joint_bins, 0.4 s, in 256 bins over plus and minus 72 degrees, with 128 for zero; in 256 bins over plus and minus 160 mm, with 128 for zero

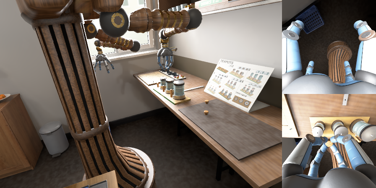R joints 9 88 -100 87 88 -80 -136, 654 120 229, -1 -1 -100, -83 -56 1, 20, tips 0 -19 177, 20 0 177, 0 21 178, -20 0 177. L joints 8 68 92 121 -69 -99 56, 267 688 209, 0 0 -100, 100 7 0, 195, tips 0 110 179, 110 0 179, 0 -110 179, -110 0 179. Torso joints 395. Base. Camera -200 -908 570, 45 80 -39, 84 -52 -12

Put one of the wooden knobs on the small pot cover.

114 122 127 110 127 131 108 6 128 128 128 128 128 128 128 128 128 128 128 128 128 128 128 129 128 128 128 255 128 128 128 128 128 128 128 128 128 128 128 128 126 128 128 128
